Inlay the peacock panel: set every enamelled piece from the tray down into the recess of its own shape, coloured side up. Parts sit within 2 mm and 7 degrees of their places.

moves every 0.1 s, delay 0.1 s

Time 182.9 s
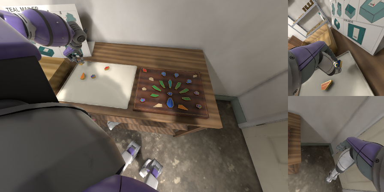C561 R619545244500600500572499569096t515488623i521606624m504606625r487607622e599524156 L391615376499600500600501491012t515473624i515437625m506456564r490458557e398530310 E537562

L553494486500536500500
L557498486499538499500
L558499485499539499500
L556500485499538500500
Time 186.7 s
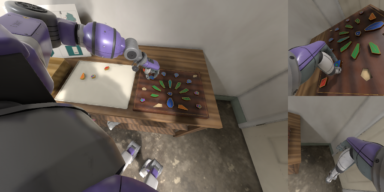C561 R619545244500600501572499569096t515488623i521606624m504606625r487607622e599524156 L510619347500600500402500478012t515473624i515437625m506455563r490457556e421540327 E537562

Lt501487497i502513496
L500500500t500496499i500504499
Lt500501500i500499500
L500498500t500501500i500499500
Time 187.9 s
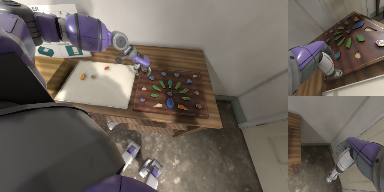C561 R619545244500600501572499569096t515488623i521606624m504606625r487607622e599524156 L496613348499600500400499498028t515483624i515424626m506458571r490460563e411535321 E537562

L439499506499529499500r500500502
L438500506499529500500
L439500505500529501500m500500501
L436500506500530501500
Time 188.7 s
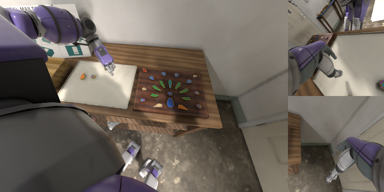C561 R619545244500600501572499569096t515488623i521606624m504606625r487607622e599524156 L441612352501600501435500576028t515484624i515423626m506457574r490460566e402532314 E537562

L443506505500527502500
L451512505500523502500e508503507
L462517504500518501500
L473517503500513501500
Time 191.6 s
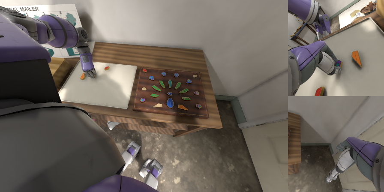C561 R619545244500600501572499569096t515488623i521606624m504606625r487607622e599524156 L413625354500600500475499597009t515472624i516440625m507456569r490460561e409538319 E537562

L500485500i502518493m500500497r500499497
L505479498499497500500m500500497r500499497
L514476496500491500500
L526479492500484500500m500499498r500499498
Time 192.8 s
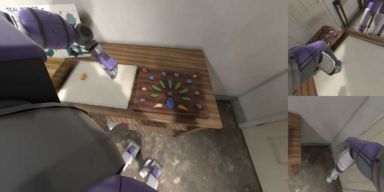C561 R619545244500600500572499569096t515488623i521606624m504606625r487607622e599524156 L454612342499600500407499538009t516471624i515440625m507455564r490458556e395527306 E537562

L546500486500470499500
L541500487501473499500
L537500488501476499500
L533499490500479499500
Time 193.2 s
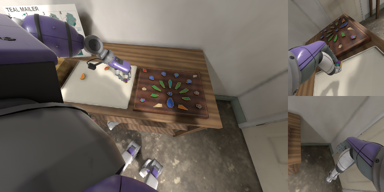C561 R619545244500600500572499569096t515488623i521606624m504606625r487607622e599524156 L471612337498600500400498500009t516471624i515440625m507455564r490458556e394527305 E537562

L530500490499480499500
L530501490500480499500
L531503491500480500500
L531505492500480500500
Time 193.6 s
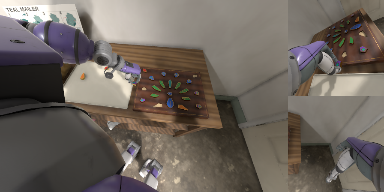C561 R619545244500600500572499569096t515488623i521606624m504606625r487607622e599524156 L485612333499600500404499471009t516471624i515440625m507455564r490458556e398530309 E537562

L528507493501481499500e523515520
L522509494501484499500e522514517
L515507497501490499500
L507506498500495500500
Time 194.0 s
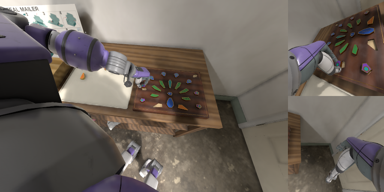C561 R619545244500600501572499569096t515488623i521606624m504606625r487607622e599524156 L497616329500600500416500445009t516471624i515440626m507455564r490458556e407537317 E537562

L502503500
L500502500
hold
L500501500
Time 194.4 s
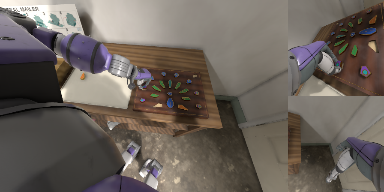C561 R619545244500600500572499569096t515488623i521606624m504606625r487607622e599524156 L498617329500600500418500443009t516471624i515440625m507455564r490458556e409539319 E537562

hold
hold
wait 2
L500502500500501500500
L500503500
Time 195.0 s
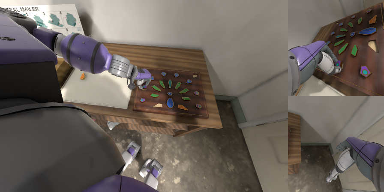C561 R619545244500600501572499569096t515488623i521606624m504606625r487607622e599524156 L498617329500600500418500443009t516471624i515440625m507455564r490458556e409539319 E537562

L500504500
L500503500
L500503500
hold
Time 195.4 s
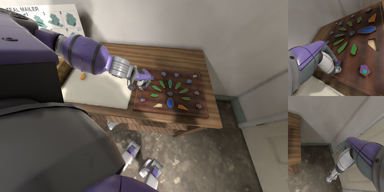C561 R619545244500600501572499569096t515488623i521606624m504606625r487607622e599524156 L498619329500600500417500444009t516471624i515440626m507455564r490458556e409539319 E537562

hold
L500500500
hold
Lt502484495i503516494m500500499r500499500
Lt500493498i501507498
L500501500t500501500i500499500m500500501r500501500
L500500500m500500501r500501500
L500499500t500501500i500499500
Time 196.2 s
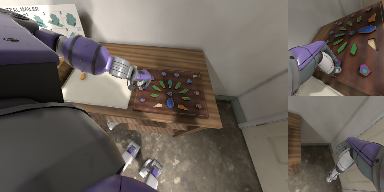C561 R619545244500600501572499569096t515488623i521606624m504606625r487607622e599524156 L498619329500600500417500444010t516473624i515439626m507455563r490457556e409540319 E537562

L500494500t500501500i500498500
L500489500t500504500i499496500
L494487501500502500500t500509500i500489500m500500502r500501504
L485489503500504500500t500510500i500487500m500503505r500501505
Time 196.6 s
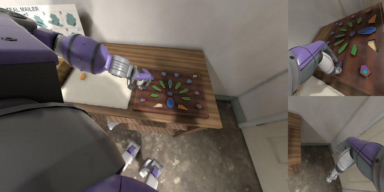C561 R619545244500600501572499569096t515488623i521606624m504606625r487607622e599524156 L498617329500600500417500444014t515475624i515436626m507455564r490458556e409539319 E537562

L473492507500506500500t500506500r500501505
L462495509499509500500m499500506r500501506
L454497510499510500500m499499505r500501505
L452498511500511500500m500499504
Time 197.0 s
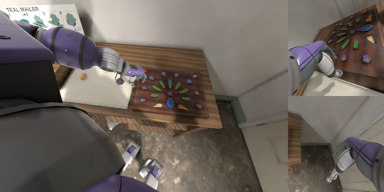C561 R619545244500600501572499569096t515488623i521606624m504606625r487607622e599524156 L488613332500600500412500452028t515483624i515424626m507458570r490460562e400532311 E537562

L454499511500511500500
L459500510500509500500r500500501e490477484
L462500510500509500500e494482488
L463500510500509501500m500500501
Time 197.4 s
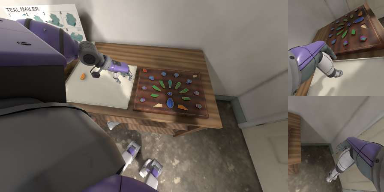C561 R619545244500600501572499569096t515488623i521606624m504606625r487607622e599524156 L470613335500600500407500464028t515484624i515423626m506457574r490460565e392522301 E537562

L458500511500510500500
L455499510500511500500
L451500511500512500500
L447500513500513500500
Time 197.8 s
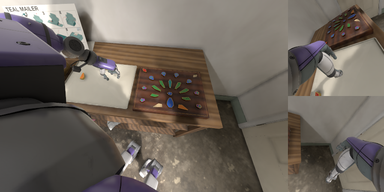C561 R619545244500600501572499569096t515488623i521606624m504606625r487607622e599524156 L450612340500600500402500478028t515484624i515423626m507457574r490460566e388519294 E537562

L444500514500514500500
L442500514500514500500
L443501513500513500500
L443501514500513501500
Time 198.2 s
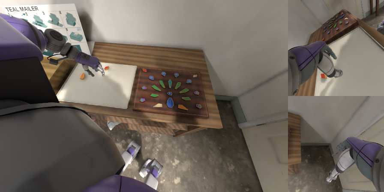C561 R619545244500600501572499569096t515488623i521606624m504606625r487607622e599524156 L429612345500600500400500495028t515484624i515423626m507457574r490460566e386521291 E537562

L447505513500513501500
L454511511499511501500
L464516509499508501500
L473518507500506501500
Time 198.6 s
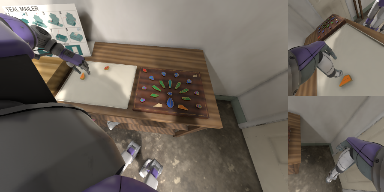C561 R619545244500600501572499569096t515488623i521606624m504606625r487607622e599524156 L404614350501600500401501515028t515484624i515423626m507457574r490460566e390526298 E537562

L484515504501504501500
L492509502
L497504501500501501500
hold
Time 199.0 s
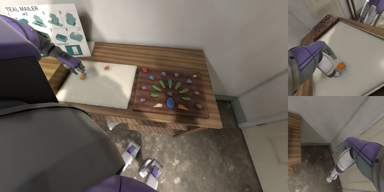C561 R619545244500600501572499569096t515488623i521606624m504606625r487607622e599524156 L396620352501600500402501521028t515484624i515423626m507457574r490460566e395531306 E537562

hold
hold
L501501500t500496500i500505500
L501503499t500495500i500506500
L500505499t500495500i500506500
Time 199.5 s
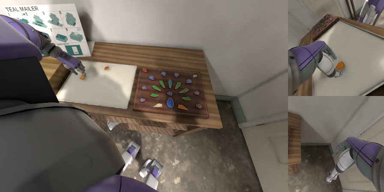C561 R619545244500600501572499569096t515488623i521606624m504606625r487607622e599524156 L396620352500600500402500522027t515483624i515424626m507457574r490460566e396531307 E537562

L500505499t500496500i500506500
L500505499t500496500i500506500
L500504499t500496500i500507500
L500502500t499496500i500507500
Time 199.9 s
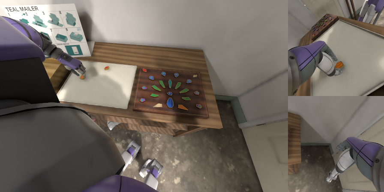C561 R619545244500600501572499569096t515488623i521606624m504606625r487607622e599524156 L396622352500600500402500522017t516477624i515432626m507457574r490460566e396532307 E537562

Lt499496500i500507500
Lt500495500i501507500
Lt500495500i501507500
Lt500495500i500501499
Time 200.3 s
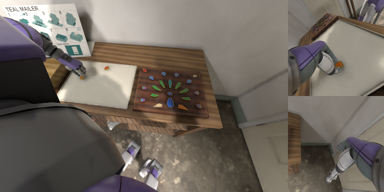C561 R619545244500600501572499569096t515488623i521606624m504606625r487607622e599524156 L396623352500600500402500522009t515472624i516440626m507457574r490460566e397532308 E537562

Lt500495500i500500499
L500499500t500501500i499493499
L500495500t500509500i499486499
L500493500500497500500t500515499i499483499
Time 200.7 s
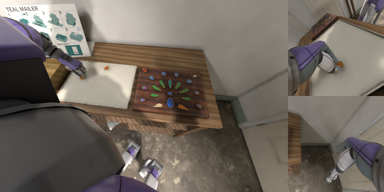C561 R619545244500600501572499569096t515488623i521606624m504606625r487607622e599524156 L396623352500600500402500522003t515467625i516442626m507457575r490460566e397532308 E537562

L500493501500490500500t500512500i500488500
Re500499500 L500496502500485500500e489496485
L499498503500482500500
L499500503500483500500
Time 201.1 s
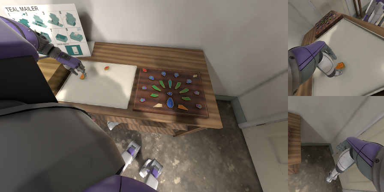C561 R618545244500600501572499569096t515488623i521606624m504606625r487607622e599523156 L396620352500600500400500509026t515482624i515424625m507457575r490460566e393530303 E537562

L499501502500484500500
L500501501501487500500
hold
hold
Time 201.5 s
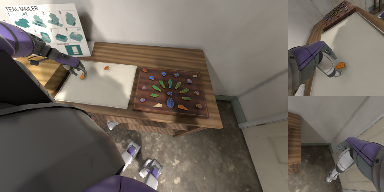C561 R618545244500600501572499569096t515488623i521606624m504606625r487607622e599523156 L396620353500600500401500486027t515482625i515424625m507457575r490460566e390528298 E537562

hold
L500501500t500497500i500502500
L500503500t500494500i500504500
L500505501499501500500t500494500i500504500
L500505501499502500500t500495500i500504500
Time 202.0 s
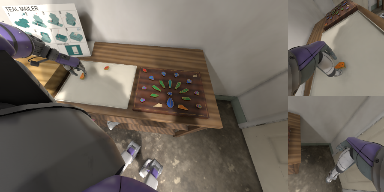C561 R618545244500600501572499569096t515488623i521606624m504606625r487607622e599523156 L396621353499600500401499485023t515480625i515426625m507457575r490460566e390529298 E537562

L500505501500501500500t500495500i500504500
L499506500t500495500i500504500
L499506500t500495500i500504500
L500505500t500495500i500504500
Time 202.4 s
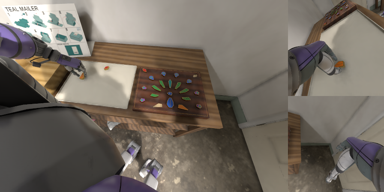C561 R618545244500600501572499569096t515488623i521606624m504606625r487607622e599523156 L396623353500600500401500486014t515473625i515431625m507457575r490460566e391530300 E537562

L500504500t500496500i500504500
L500503500t500501500i500504500
Li500504500
Li500504500
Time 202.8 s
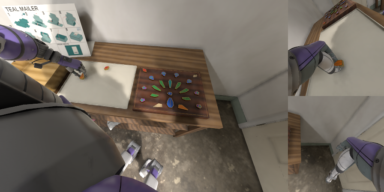C561 R618545244500600501572499569096t515488623i521606624m504606625r487607622e599523156 L396625353500600500401500486009t515470625i516435625m507457575r490460566e391532300 E537562

Lt500494499i500504499m500500499
Lt501488497i501508497m500500497r500500497
Lt501490498i501506498
Lt501491498i501507498m500500497r500500497
Li501508498m500500497r500500497
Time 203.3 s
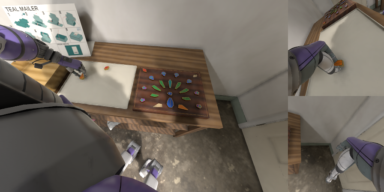C561 R618545244500600500572499569096t515488623i521606624m504606625r487607622e599523156 L396625353499600500401499486007t515469624i515437625m507457572r490460564e391532300 E537562

Lt500491498i501509498m500500497
L500494500m500500497r500500497
L501485500t501490497m500500497r500499497
L506479501i501510497m500500497
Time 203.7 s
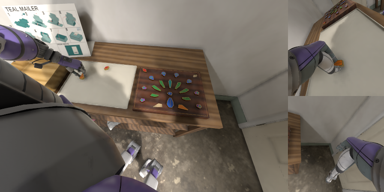C561 R618545244500600500572499569096t515488623i521606624m504606625r487607622e599523156 L396625353499600500401499486007t515469625i515438625m507456569r490460561e391532300 E537562

L514476504t501489497m500500497r500499498
L528478508500498500500t501488496i502512496m500500497r500499498
L540483511500497500500t501486496i502514495
L551489512500495499500t502484495i503515495m500499498r500499499
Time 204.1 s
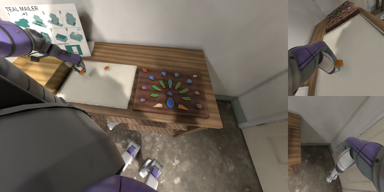C561 R618545244500600500572499569096t515488623i521606624m504606625r487607622e599523156 L402615355499600500401499485006t515468624i515438625m507456565r490459557e388529294 E537562

L558494512500494499500t502482494i503516494r500499499
L562497509500492499500r500499499
L562499506500490500500
L562500501500488500500
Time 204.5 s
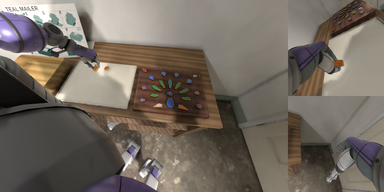C561 R618545244500600500572499569096t515488623i521606624m504606625r487607622e599523156 L425612360500600500403500477006t515468624i516438625m507455563r490457556e389527296 E537562

L561499497500486499500
L557499493500486499500
L549500490500486500500
L545500488500486500500
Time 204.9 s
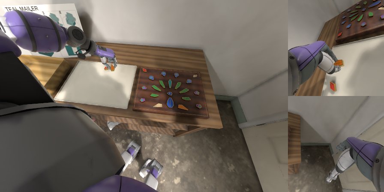C561 R618545244500600500572499569096t515488623i521606624m504606625r487607622e599523156 L451612360499600500409499459006t515468624i516438625m507455563r490457556e391526301 E537562

L541499486500486499500
L538500485500486499500
L537500484500486500500
L538500480500484500500
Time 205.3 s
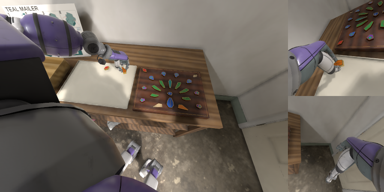C561 R618545244500600500572499569096t515488623i521606624m504606625r487607622e599523156 L469612354499600499419499442006t515468624i516438625m507455563r490457556e395527305 E537562

L540500476501481500500
L541500471501478500500e527513527
L544499464500475499500
L543498461501473499500
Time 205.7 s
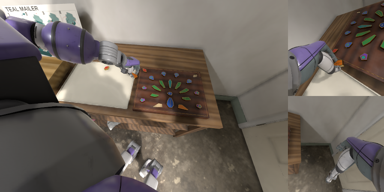C561 R619545244500600500572499569096t515488623i521606624m504606625r487607622e599523156 L486612344499600499437499423006t515468624i516438625m507455563r490457556e403533314 E537562

L542500454500470500500
L539500452500467500500e583538532
L535501449500466500500e592542521
L531502450500467501500e592541506
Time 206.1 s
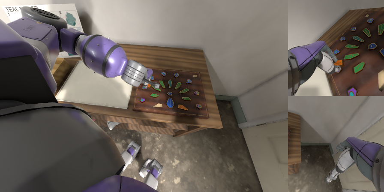C561 R619545244500600500572499569096t515488623i521606624m504606625r487607622e599523156 L502612328500600500469500405006t515468624i516438625m507455563r490457556e430545329 E537562

L526506452499469501500e595516502
L520508462499474501500e585490500
L512509475500481502500e561486496
L507509483500487501500e538494493
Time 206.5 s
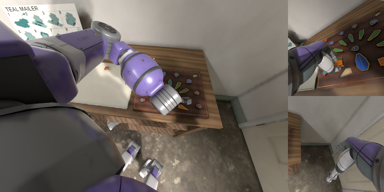C561 R618545244500600500572500569096t515488623i521606624m504606625r487607622e599523156 L515613308501600500514500401006t515468624i516438625m507455563r490457556e467552332 E537562

L503508491500492501500e518500495
L501504497
L500503499
L500502499499500500500
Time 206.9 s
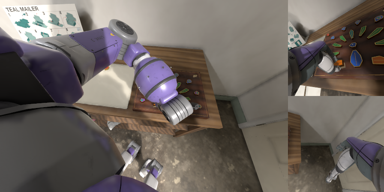C561 R619545244500600501572499569096t515488623i521606624m504606625r487607622e599523156 L518617302500600501530501405006t515468624i516438625m507455563r490457556e478552330 E537562

L500501500
hold
hold
hold
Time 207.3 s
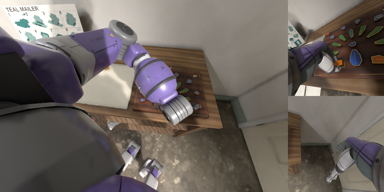C561 R619545244500600500572499569096t515488623i521606624m504606625r487607622e599523156 L518617302500600500530500405006t515468624i516438625m507455563r490457556e478552330 E537562

L500500500500499500500
L499501500
L499502499500499500500
L500503500
L500503500
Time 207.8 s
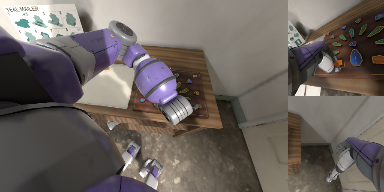C561 R619545244500600501572499569096t515488623i521606624m504606625r487607622e599523156 L518618301500600500532500405006t515468624i516438625m507455563r490457556e478553330 E537562

L500502500
L500501500
Lt503483494
hold
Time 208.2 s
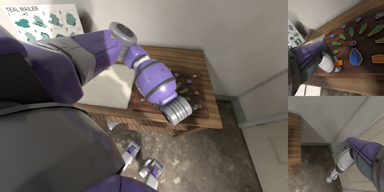C561 R619545244500600501572499569096t515488623i521606624m504606625r487607622e599523156 L518619301500600500532500405006t515468624i516438625m507455563r490457556e478553330 E537562

hold
L500501500t501490497i501509497
Lt500499500i500501500
L500500500t500501500i500499500
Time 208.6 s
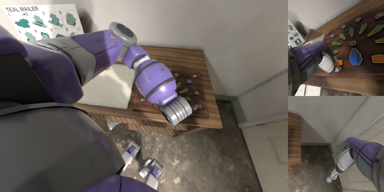C561 R619545244500600501572499569096t515488623i521606624m504606625r487607622e599523156 L518619301500600500532500405006t516468624i516438625m507455563r490457556e478553330 E537562

L500498500t500501500i500499500
L500493500t500502500i500498500
L499488501t500502500i500497500e502489504
L493488506t500508500i500492500m500501504r500501503e495486507
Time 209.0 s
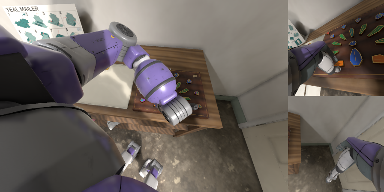C561 R619545244500600500572499569096t515488623i521606624m504606625r487607622e599523156 L518618301500600500532500405009t515470624i516436625m507455563r490457556e477553330 E537562

L485490512t500511500i500490500m500501506r500501505e482486509
L475492522m500500506r500501505e466485511
L465494530500501500500m499500506r500501506e451480513
L458497535t500502500m499500505r500501505
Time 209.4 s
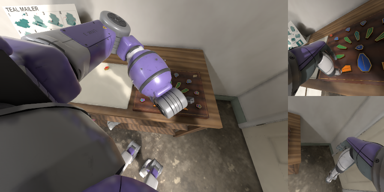C561 R619545244500600501572499569096t515488623i521606624m504606625r487607622e599523156 L513614305500600500532500405022t515479624i516427625m507456568r490458559e470546333 E537562

L454498539500502500500i499499500r500501504
L451499541t500501500m500500502e425478494
L452499541e426478486
L452499541500501500500
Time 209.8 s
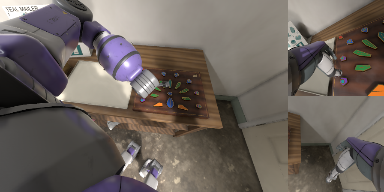C561 R619545244500600501572499569096t515488623i521606624m504606625r487607622e599523156 L495612320500600500530500404026t515482624i515425625m506456573r490460565e441537334 E537562

L453500540
L451500541501501501500
L451500541501502501500
L451500542
